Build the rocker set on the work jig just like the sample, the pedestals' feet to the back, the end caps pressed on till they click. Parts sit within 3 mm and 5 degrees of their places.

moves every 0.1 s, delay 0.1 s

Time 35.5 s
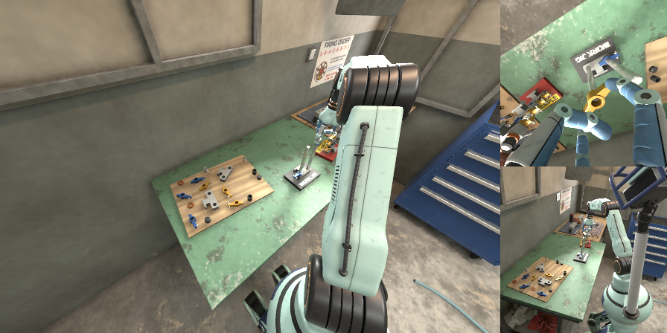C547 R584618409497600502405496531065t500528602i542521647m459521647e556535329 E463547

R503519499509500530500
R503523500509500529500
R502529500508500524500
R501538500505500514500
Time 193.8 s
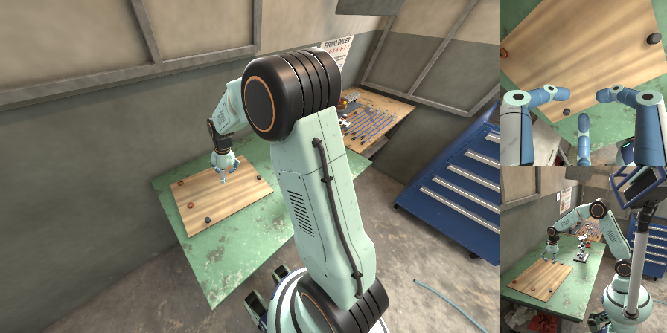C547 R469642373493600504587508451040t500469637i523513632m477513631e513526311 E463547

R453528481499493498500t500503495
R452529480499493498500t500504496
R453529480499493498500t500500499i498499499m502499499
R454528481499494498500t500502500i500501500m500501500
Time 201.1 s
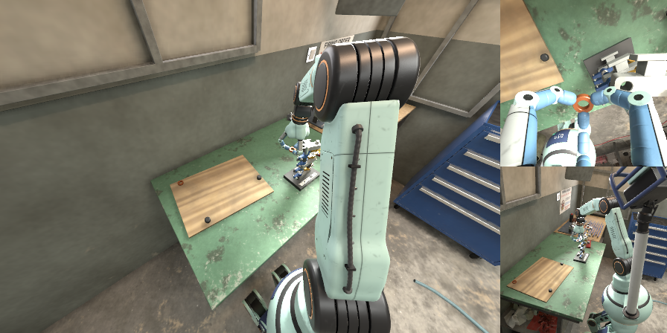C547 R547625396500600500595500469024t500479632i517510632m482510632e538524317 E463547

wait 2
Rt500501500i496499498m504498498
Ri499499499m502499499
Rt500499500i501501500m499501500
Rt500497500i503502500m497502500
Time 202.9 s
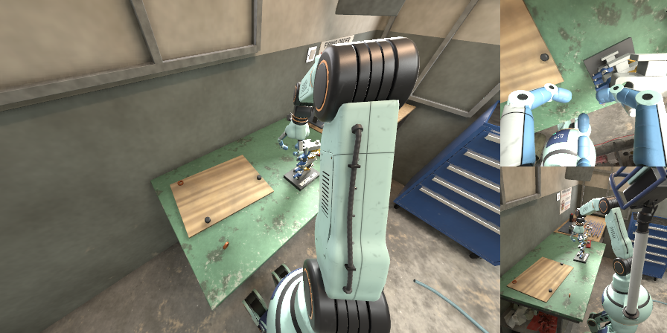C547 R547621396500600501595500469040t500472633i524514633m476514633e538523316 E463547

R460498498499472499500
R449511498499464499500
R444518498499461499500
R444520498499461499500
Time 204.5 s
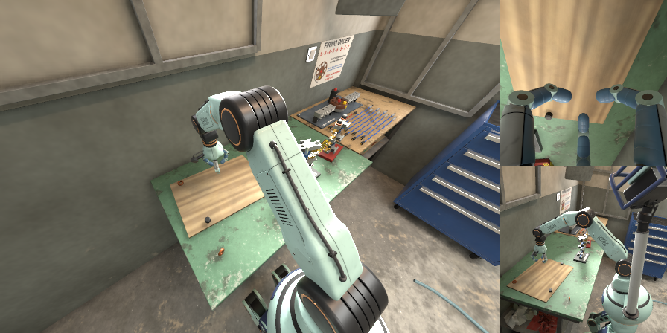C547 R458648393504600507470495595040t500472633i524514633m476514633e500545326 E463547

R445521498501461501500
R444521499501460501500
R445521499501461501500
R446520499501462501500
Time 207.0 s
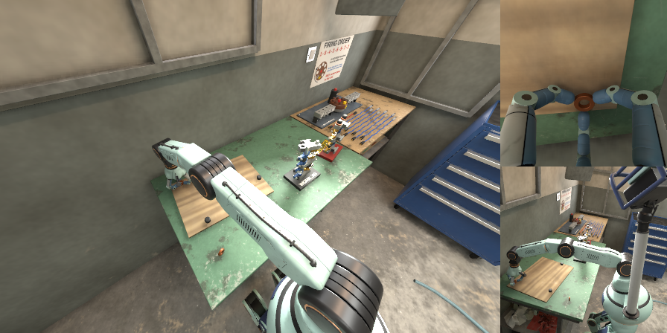C547 R409675390493599508400493505030t500477632i520511633m480512633e475589329 E463547

Rt500503501i499500500m501500500
R500500500t500499500i499499499m502499499
R500497500t500501499i496497497m505498497
R500492500t500501498i494497496m506497496
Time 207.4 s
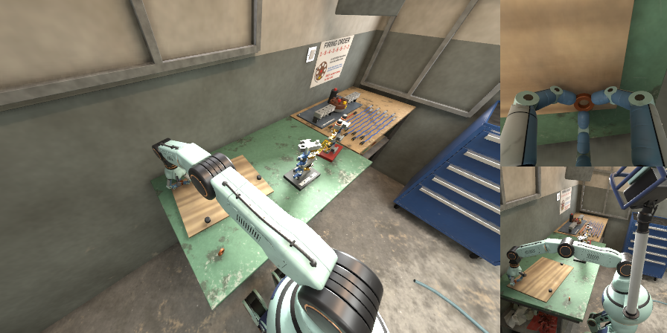C547 R409675389493599508400492505026t500479632i518510633m482510633e475589329 E463547

R500483500t500503498i494497497
R503476500m504498498
R519472502
R537470504
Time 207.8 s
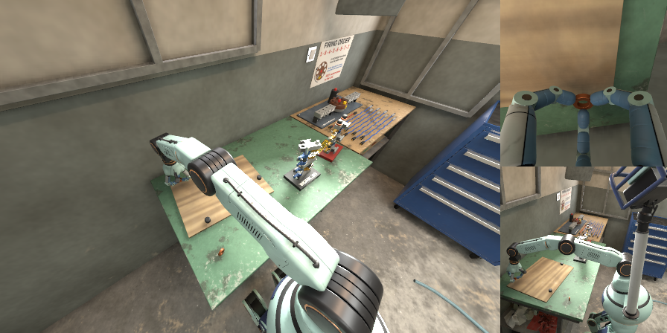C547 R410667389493599508400492505024t500479632i517510632m483509632e476583328 E463547

R549470505
R554473506i496497498
R554476506
R555476506
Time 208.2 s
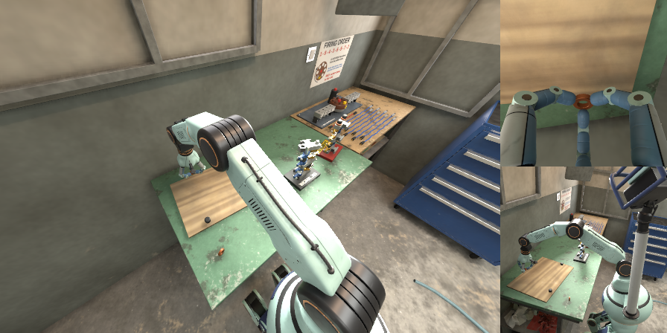C547 R432655392492599508400492505024t500479632i517510632m483509633e488560328 E463547

R555476506
R555476506
R555476506
R555476506
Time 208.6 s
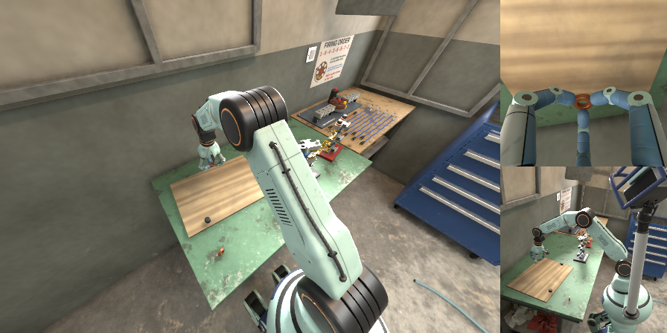C547 R456644395492599508400492505024t500479632i517509632m483509633e502543325 E463547

R555477507
R556478507
R557480507
R557481507
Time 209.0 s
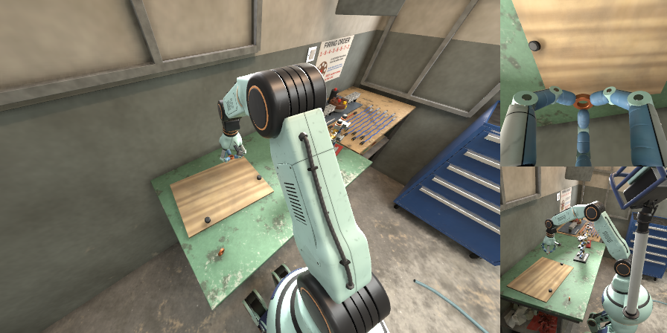C547 R481635398492599508400492505024t500479632i517509632m483509633e514533322 E463547

R556482507
R557483507m504497497
R558485506
R559485507
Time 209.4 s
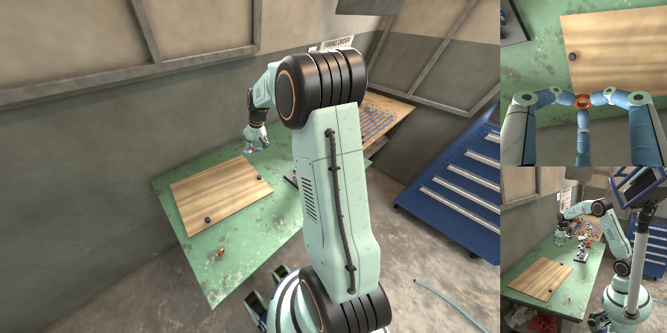C547 R506627400492599508400492505024t500479632i517509632m483509633e525527319 E463547

R558486507
R558486507
R557486506
R558486507500500500500
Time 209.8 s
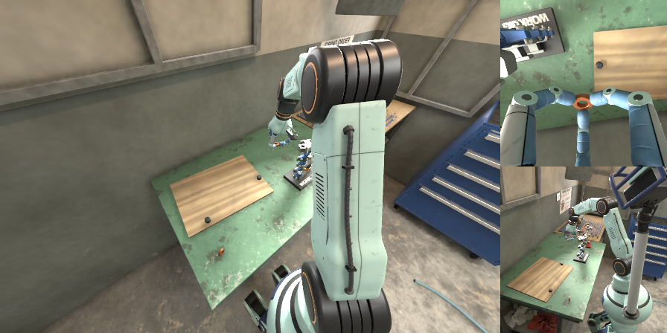C547 R532621403492599508400492505024t500478632i517509632m483509633e534525318 E463547

R557487507
R553488506
R541490505
R527493503
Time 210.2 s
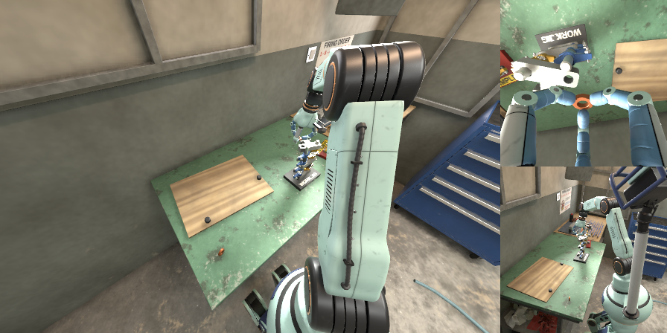C547 R556615406492599508400492505024t500478632i517509632m483509633e543526320 E463547

R514496502
hold
hold
hold
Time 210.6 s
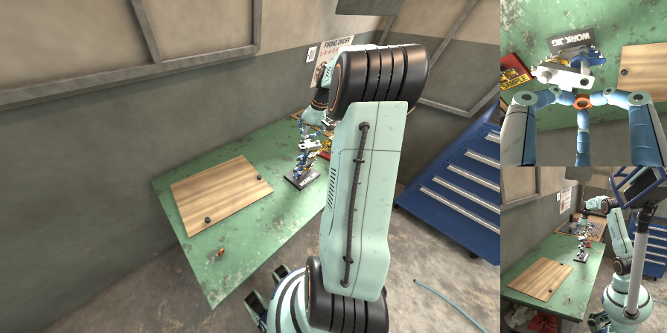C547 R562613407492599508400492505024t500478632i517509632m483509633e546527321 E463547

hold
R509503501502500500500
R519505502505500501500
R526507503507500502500
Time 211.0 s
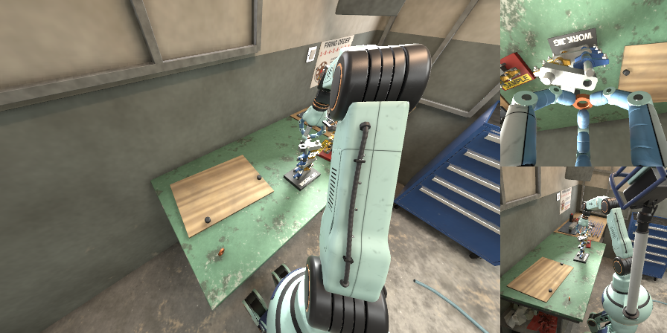C547 R564614407492599510400492504024t500478632i517509632m483509633e547527321 E463547

R529507504507500502500
R527508504506501502500
R523509503506501501500
R513510502504500500500
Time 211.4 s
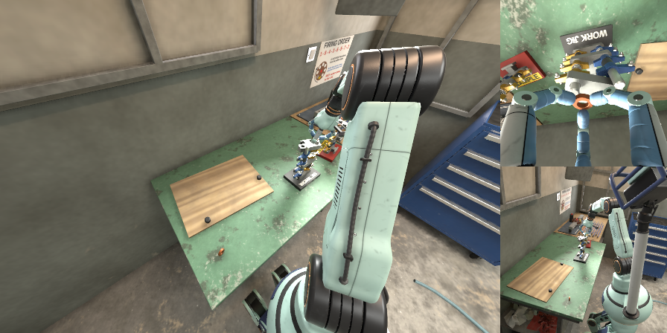C547 R576618409489598519401488504024t500478632i517509632m483509633e551527321 E463547

R504510500t500503499m504496497
R500507500
hold
hold
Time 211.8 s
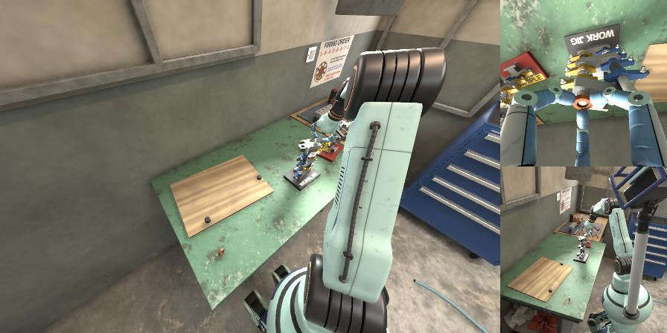C546 R578621409489597521401488504024t500478632i517509632m483508633e553528322 E463547

hold
R499506501
R499512501
R500509501
R500503501
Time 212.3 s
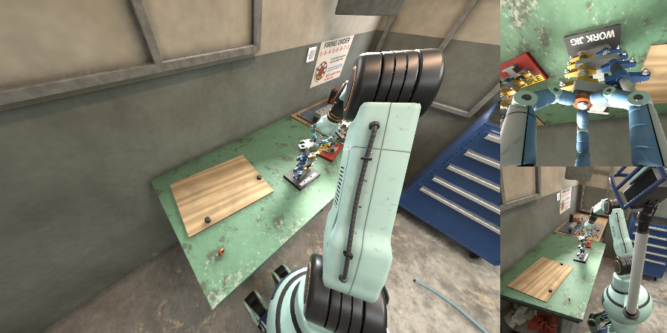C546 R578624409489597521401488504024t500478632i517509632m483508632e553528322 E463547

hold
hold
Rt500501499i498498499m502499499
Rt500500501i499500500m501500500
Rt500498500i502501500m498501500
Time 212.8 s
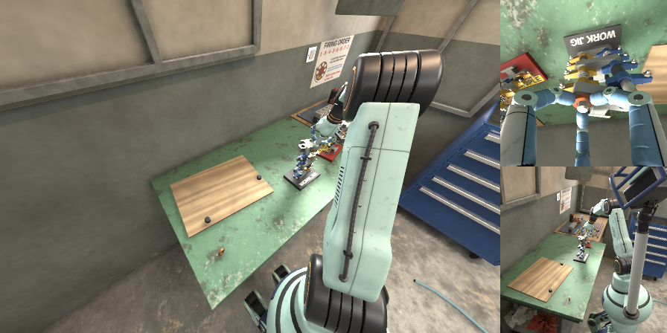C546 R578624409489597521401488504024t500478632i517509632m483508632e553529323 E463547

Rt500496500i504502500m496502500
Rt500492501i507504500m492505500
Rt500492501i508505500
Rt500492502i508505501m496504500
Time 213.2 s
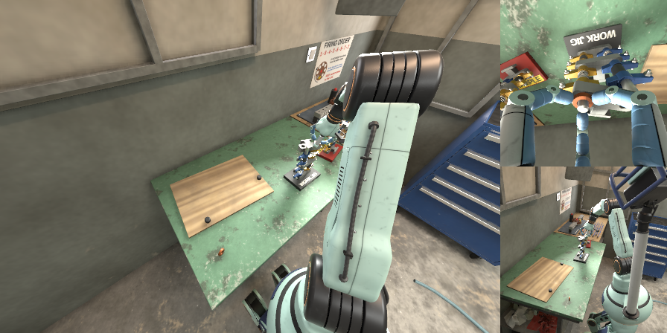C547 R578624409489597522401488504033t500474632i521511631m478511632e553529322 E463547

Rt500499500
Rt500502500i505503502
hold
Rt500502500i504502503
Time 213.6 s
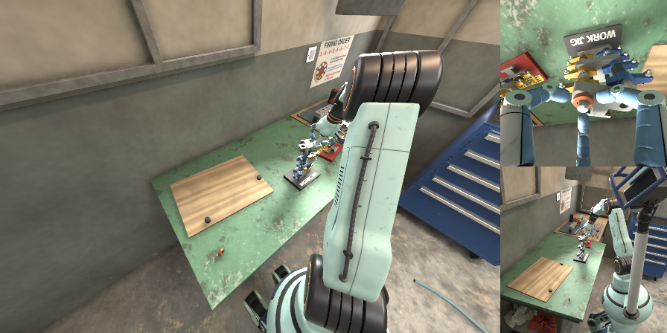C547 R578624409489597521401488504042t500471633i525515631m476514632e553529323 E463547

hold
Ri502501503
R500501500498495498500
R500500500493486493500
R500501501489480491500
R500503501487478491500i501500501
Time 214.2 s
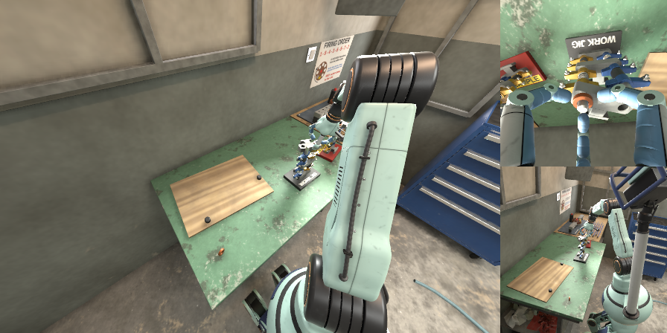C546 R578624409493599513401495491042t500472633i527516634m476514632e553531326 E463547

R500502501489482493500i498499499
R501501500495492496500i497498499
R500500499499498499500
Ri498499499
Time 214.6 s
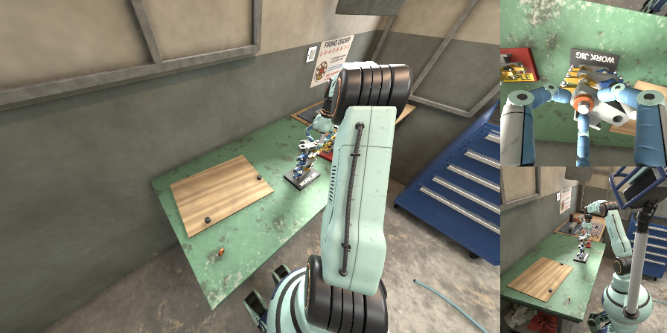C547 R579625409500600500404500471041t500472633i526515633m476514632e553535330 E463547

hold
hold
Rt500505500i495497500m504498500
hold
Rm504498500
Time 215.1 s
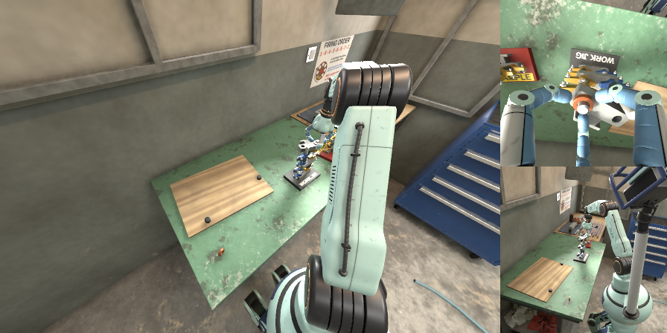C547 R578625409500600500404500471036t500474633i522513633m477513632e553535330 E463547

Rt500503500i495497500m504498500
Rt500503500i500500499m504498500
Rt500503500i500500499m504498500
Rt500498500m504498500
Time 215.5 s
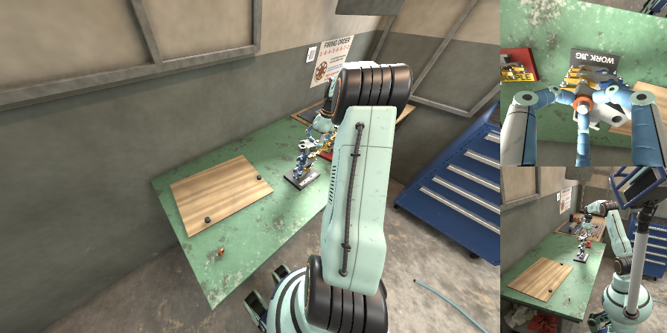C547 R579625409500600500404500471029t500478633i521512633m482511633e553535330 E463547

Rt500500498i495498498m502499498
R500501500t500501498i494497498m502498498
Rt500502499i495498498m501499498
Ri495498498
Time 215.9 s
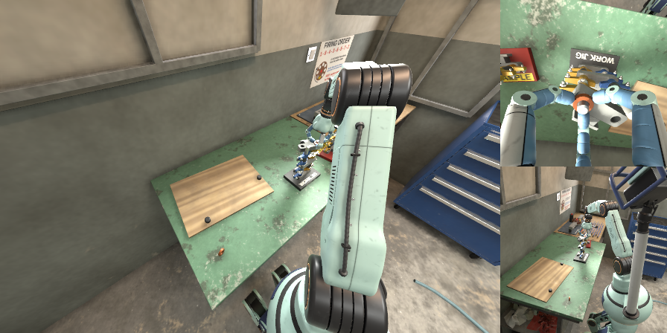C546 R578625409500600500404500471028t500477632i520511633m483510632e553535330 E463547

Rm503499499
hold
Ri495497498
Rt500502499
Rm503498498
Ri494497497
R500498501t500503499m504498498
R500493501
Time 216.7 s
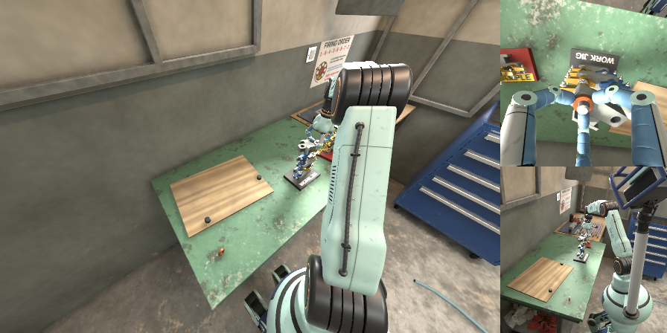C546 R579625409500600500404500471028t500477632i520511633m483510632e553535330 E463547

R500489500
R500488500i496498498
R499485500i497499499m503498499
R497478500
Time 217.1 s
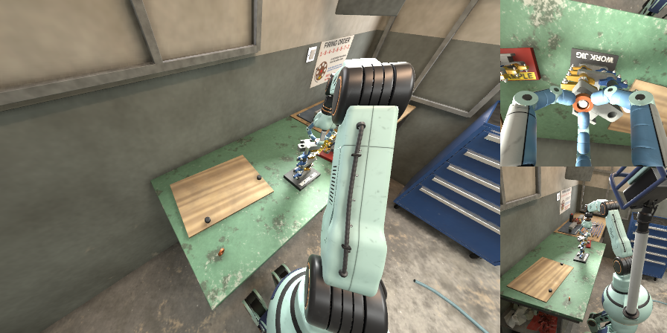C547 R578621409500600501404500471025t500479632i518510632m483510632e553534329 E463547

R483480498500499500500
R461491496500497500500
R446503494499496500500
R443510492499496500500
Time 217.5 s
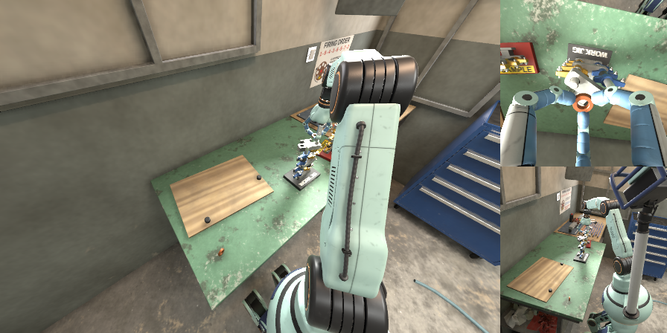C547 R570614408500600501405500469025t500479632i518510632m483510632e548531326 E463547

R446516490500496500500m504498498
R451521487500497500500i496498498m504498497
R456526486500497501500t500503499
R461531485500497501500
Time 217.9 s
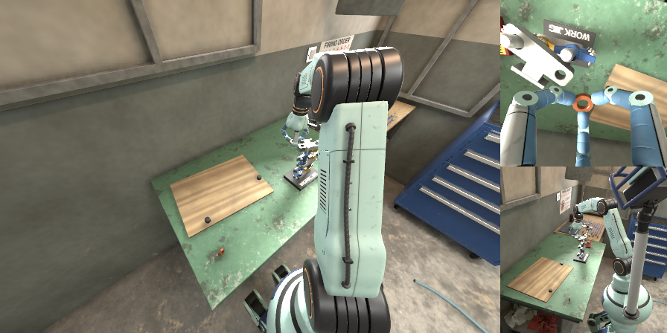C547 R546621404501600500407501464025t500479632i518510632m483510632e538528322 E463547

R467534484500497500500
R472536482
R476537482500498501500
R478538482500498501500
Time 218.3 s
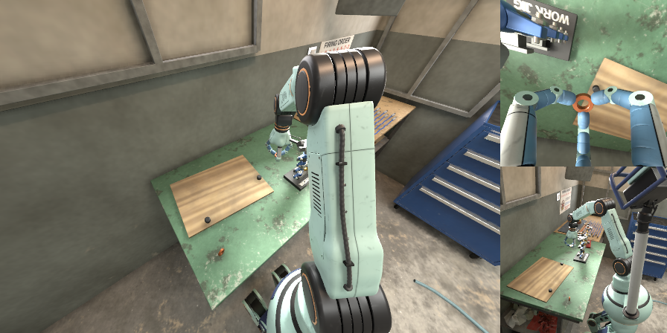C547 R529638395501600500408501460025t500479632i518510632m483510632e531529322 E463547

R479538482500498500500
R479538483500498500500
R479538482
R480538482500498500500
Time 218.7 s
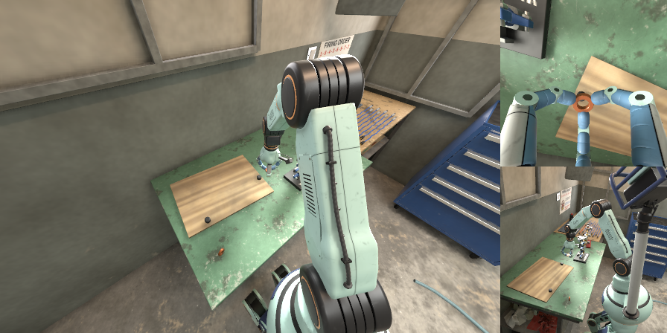C547 R521653389501600500410500457025t500479632i518510632m483510632e528531325 E463547

R482534484
R485527488
R491517492500499501500
R497507496i497498499
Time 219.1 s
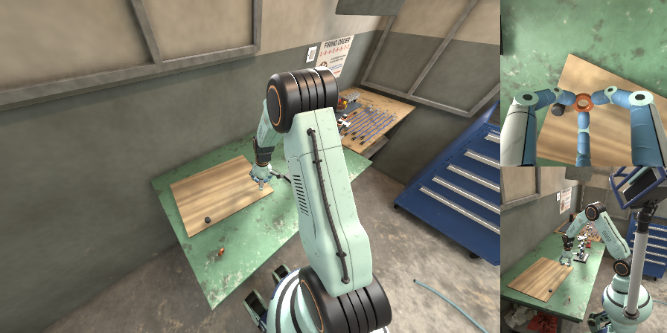C547 R513668382501600500411501455025t500479632i518510632m483510632e522537329 E463547

Rt500501499i498499500m503498499
hold
hold
R500507501t500502499
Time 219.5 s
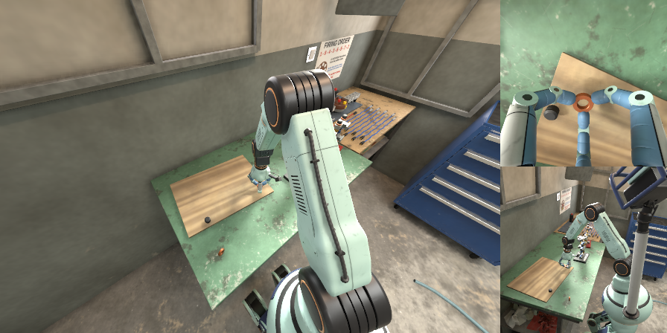C547 R512670381500600500411500455026t500479632i519510633m483510632e522537330 E463547

R500514501
R500514500
R500509500
R500504500
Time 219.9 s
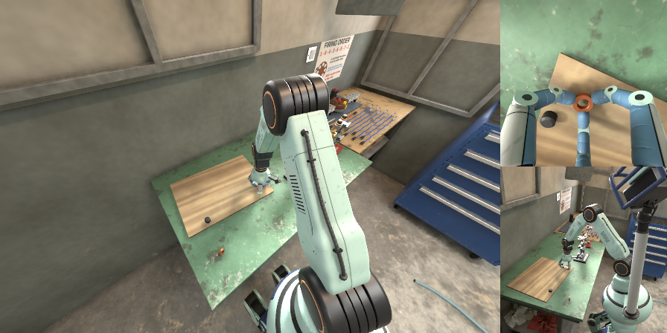C547 R512675381500600500411500455026t500479632i519510633m483510632e521541332 E463547

R500501500
hold
hold
Rt500501499i499499499m501499499
Rt500500499i499500500m501500500
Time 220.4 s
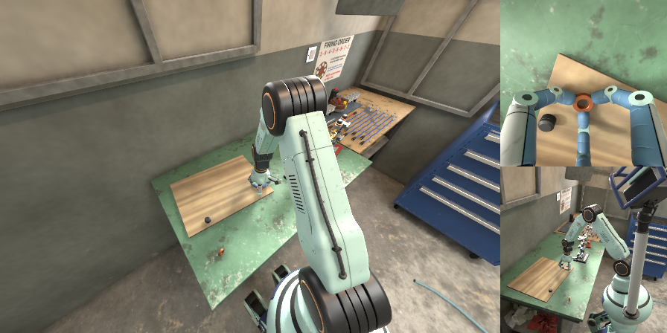C547 R512676381500600500411500455026t500479632i519510633m483510632e521541333 E463547

Rt500498500i502501500m498501500
Rt500496500i504502500m496502500
Rt500493501i506504499m493504500
Rt500495500
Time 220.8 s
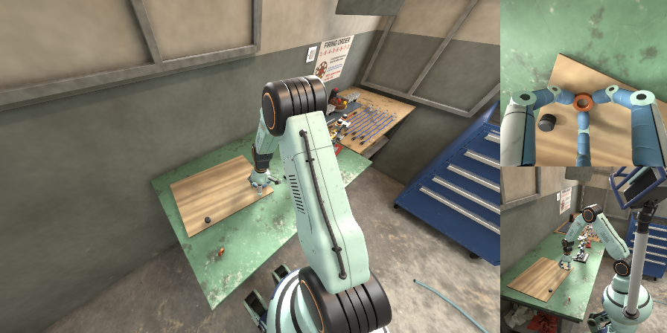C547 R512676381500600500411500455031t500476632i521511633m481511632e521541333 E463547

Rt500497500i503502499
Ri501501500
hold
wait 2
R500487500i499500500
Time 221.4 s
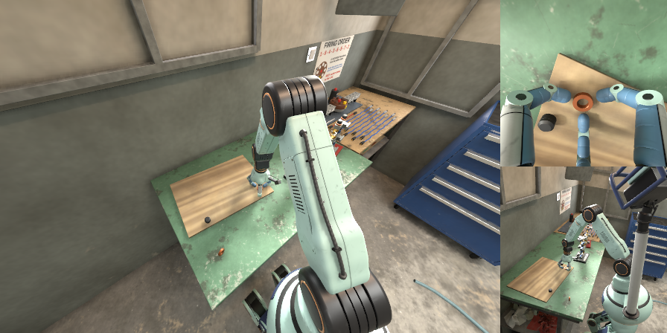C547 R512675381500600500411500455041t500471632i525514633m476514632e521541333 E463547

R502472500500502500500
R512461503500513501500
R524455508499525503500
R533454511499534504500
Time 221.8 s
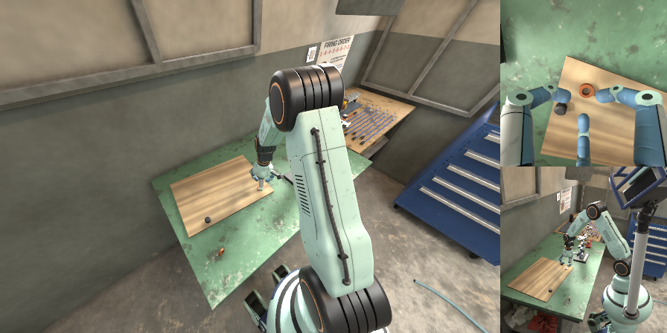C546 R517660383498600500404498473040t500471632i524514633m476514632e526532325 E463547

R537454512499539505500
R538454511500540505500
R539454512501540504500
R539455512501540504500
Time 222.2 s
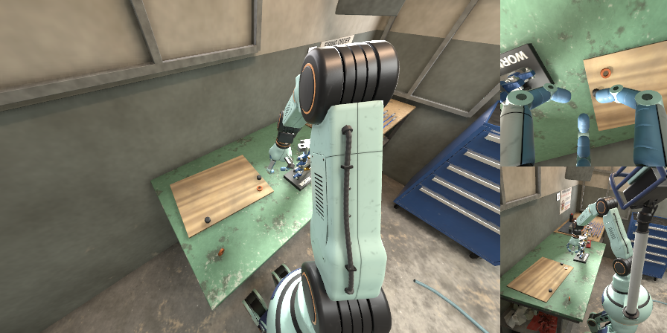C547 R532642387491600503404491525040t500471632i524514633m476514632e533525318 E463547

R539455512502540504500
R540456512502540504500
R542459513503539503500
R545466514503534502500
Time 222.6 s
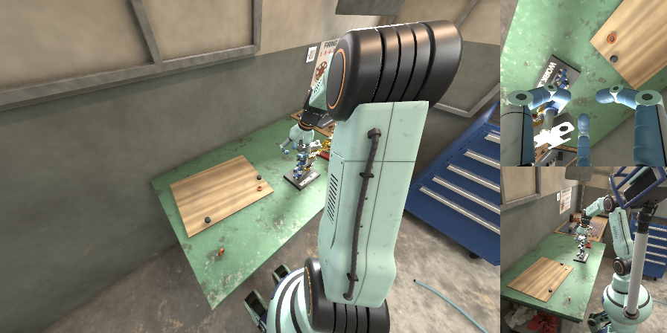C547 R550621393489599513437483576040t500471632i524514633m476514632e540520310 E463547

R547474515503529501500
R543486514502520500500
R534497511501511500500
R518502506
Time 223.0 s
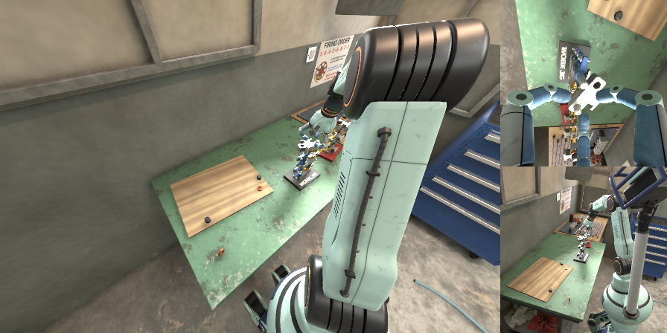C547 R570612399494598520471479593040t500471632i524514633m476514632e546520311 E463547

R506501502501501499500
hold
R499500500500500500500
hold
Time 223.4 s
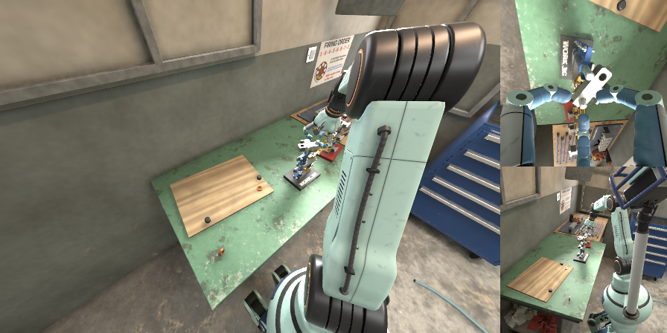C546 R572612400494598521472479593040t500471632i524514633m476514632e547520311 E463547

hold
Rt500509501i494496503m506496503
Rt500507507i507504504m493504504
Rt500513501i513507504m488507504
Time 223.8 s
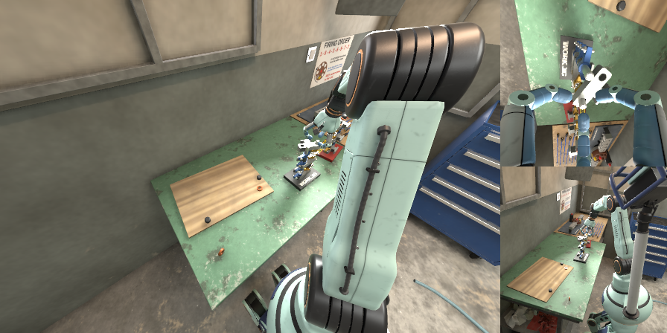C547 R572613400494598520472479594035t500475633i522513634m477513634e547520311 E463547

Rt500519491i514508504m486508504
Rt500519491i511506503m489506503
Rt500518490i507504503m493504503
Rt500517488i506503503m494503503
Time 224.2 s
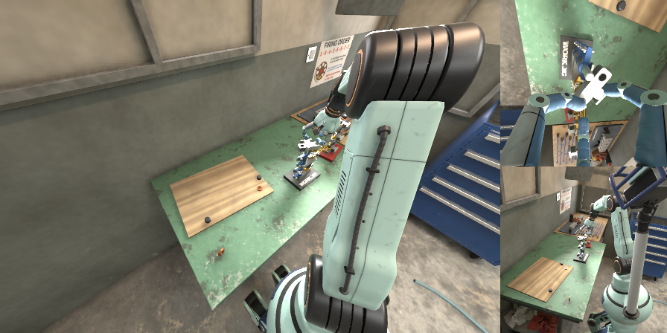C547 R572613400494598520472479594043t500496628i536521639m463521639e547520311 E463547

Rt500516487i505503503m495503503
Rt500515486i505503503m495503503
Rt500513484i505503502m495503502
Rt500512484i505503502m495503502
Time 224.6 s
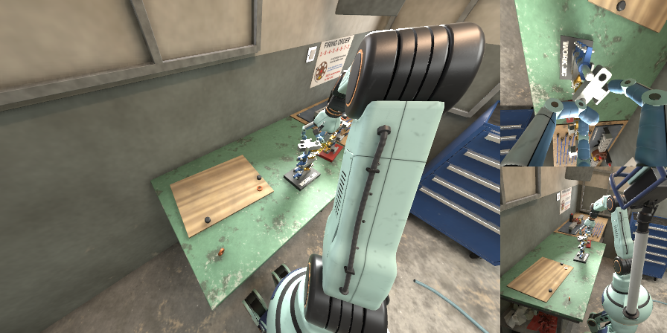C547 R572613400494598520472479594060t500515613i543525643m457525642e547520311 E463547

Rt500509486i505503502m495503502
Ri505503502m496503502
Ri505503502m495503502
Rt500501499i505503501m495503501
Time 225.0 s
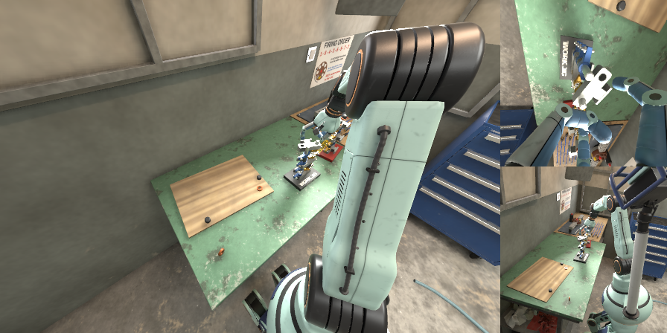C547 R572613400494598520472479594077t500526597i549528645m451528645e547520311 E463547

Ri505503501m495503501
Rt500501501i505503501m495503501
Ri505503501m495503501
Rt500501502i505503501m495503501
